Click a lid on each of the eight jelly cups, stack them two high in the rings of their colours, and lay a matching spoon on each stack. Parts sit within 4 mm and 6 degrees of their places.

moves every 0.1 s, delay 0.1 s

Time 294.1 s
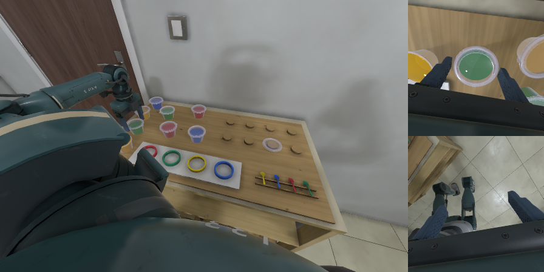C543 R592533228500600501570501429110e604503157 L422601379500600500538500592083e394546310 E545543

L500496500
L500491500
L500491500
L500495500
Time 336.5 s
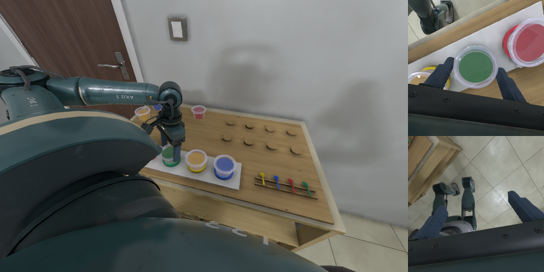C543 R592534228500600501570501429110e604504157 L469599336486598489439500579085e404535325 E545543

hold
hold
L500496500
L500490500
L498487509
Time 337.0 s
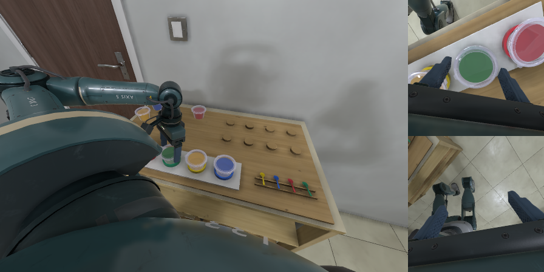C543 R592534228500600501570501429110e604504157 L469598336486598489439500579085e404535325 E545543

L495488524
L492492539
L489496550
L487499555
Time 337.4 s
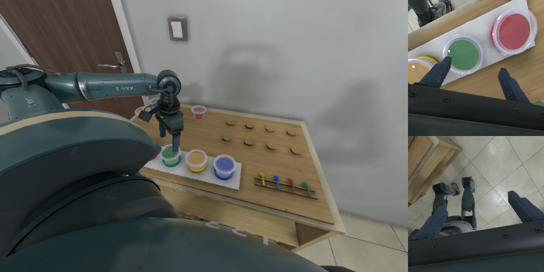C543 R592534228500600501570501429110e604504157 L466594349487599489439500579085e405536326 E545543

L487500557
L488499558
L488499559
L487500559
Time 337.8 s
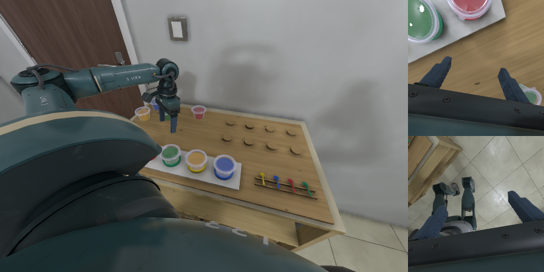C543 R592534228500600501570501429110e604504157 L461593374487598489439501579085e412538333 E545543

L487500558
L488501554
L490502548
L493504536e527502516
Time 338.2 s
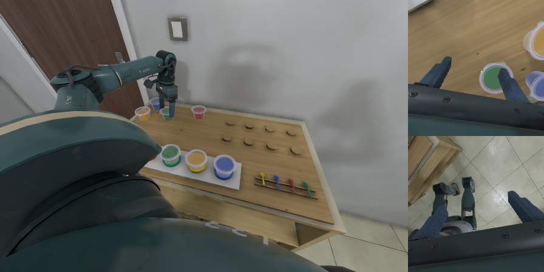C543 R592534228500600501570501429110e604504157 L455593398487598489438501579085e425542341 E545543

L495507524
L497506513
L499503505
hold
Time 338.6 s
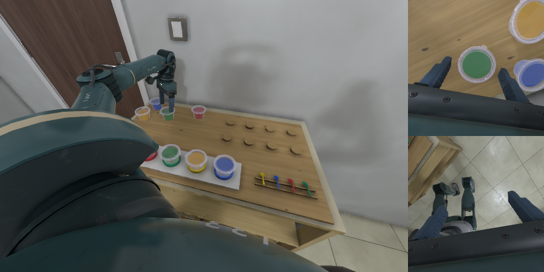C543 R592534228500600501570501429110e604504157 L453595407487599489439500579085e431542344 E545543

hold
L500501500
L500507501
L501513501
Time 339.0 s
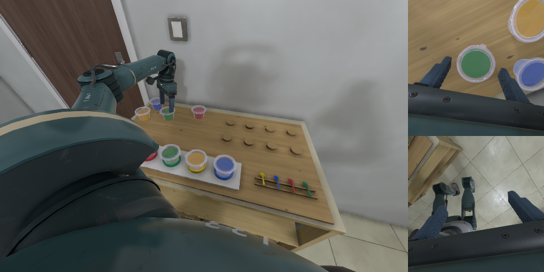C543 R592534228500600501570501429110e604504157 L453596408487599490439500579085e431542344 E545543

L501515501
L500512500
L500506500
hold
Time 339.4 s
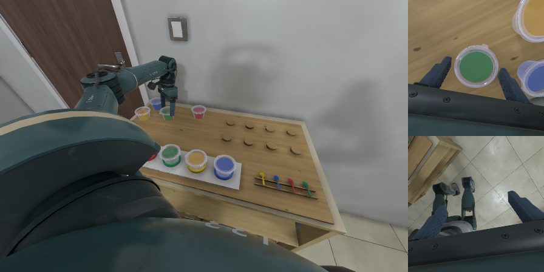C543 R592534228500600501570501429110e604504157 L453601408486599490439500579085e431544344 E545543

hold
hold
L500500500500500500497
hold
L500500500500500500497
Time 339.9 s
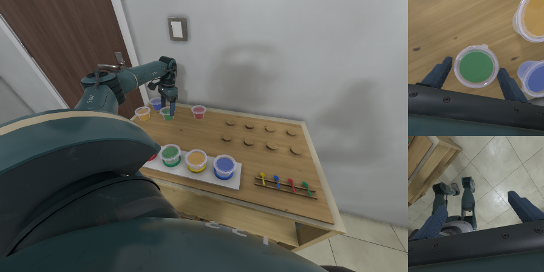C543 R592534228500600501570501429110e604504157 L453601408487599490439500579082e432544345 E545543

hold
L500500500500500500497
hold
L500500500500500500497
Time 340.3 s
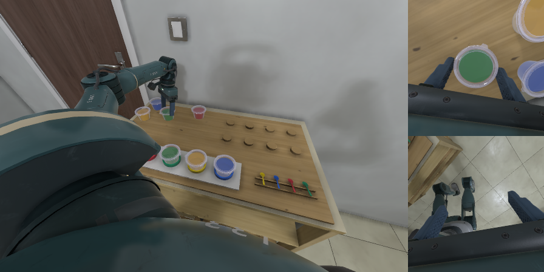C543 R592534228500600501570501429110e604504157 L453601408487599490439500579077e432544345 E545543

hold
L500495498
L501487496
L503480487
L506477472
L509479459
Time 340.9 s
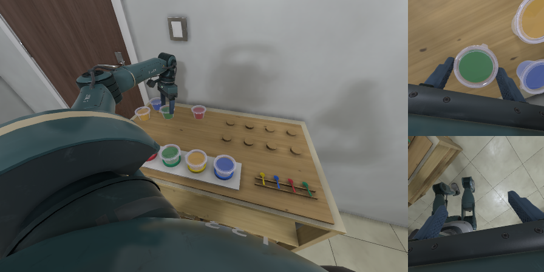C543 R592534228500600501570500429110e604504157 L454595403486599490439500579076e425541341 E545543

L511484450
L512489446
L513490444
L513490443
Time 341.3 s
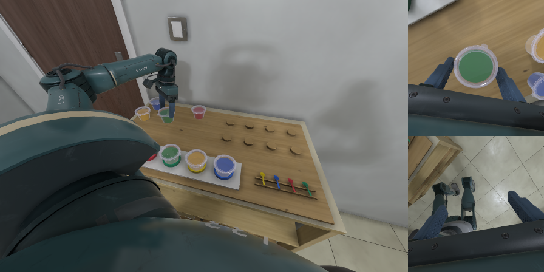C543 R592534228500600501570500429110e604504157 L459589381486599491439499579076e413538333 E545543

L512489443
L512489444
L513490444
L512491447
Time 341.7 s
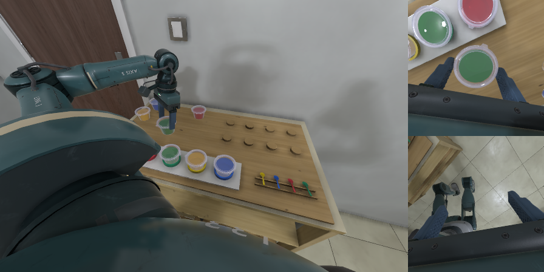C543 R592534228500600501570500429110e604504157 L464585357486599490439499579076e406535326 E545543

L511493453
L508497463
L506502476
L504504487
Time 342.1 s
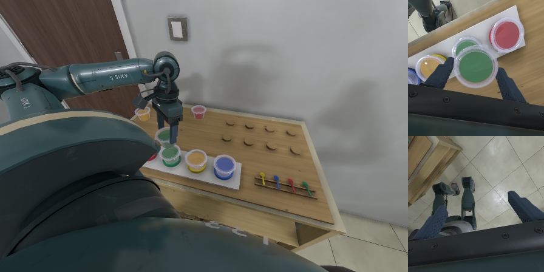C543 R592534228500600501570500429110e604504157 L468583339486599490439499579076e404534324 E545543

hold
hold
hold
L499504500
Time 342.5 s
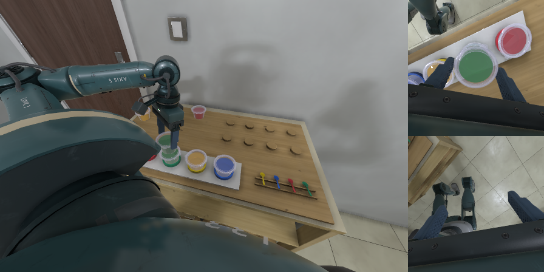C543 R592534228500600501570500429110e604504157 L469584336486598489439500579076e404534325 E545543

L499509500
L499510500
L500507499
L500503499
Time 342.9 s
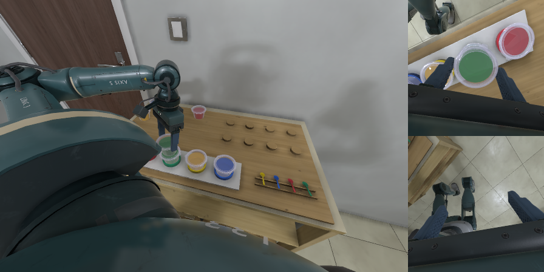C543 R592534228500600501570501429110e604504157 L469587336486598489439500579076e404534324 E545543

hold
hold
L500501500500500500509
hold
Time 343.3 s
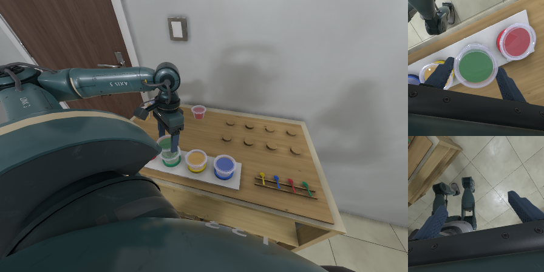C543 R592534228500600501570501429110e604504157 L469587336486598489439500579079e404534324 E545543

hold
hold
L500496501
L500489501
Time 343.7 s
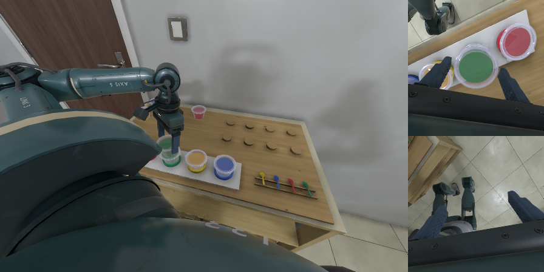C543 R592534228500600501570501429110e604504157 L469587336486598489439500579085e404534324 E545543

L497484506
L489484516e495502496
L480490529e493502492
L473499541501500499500
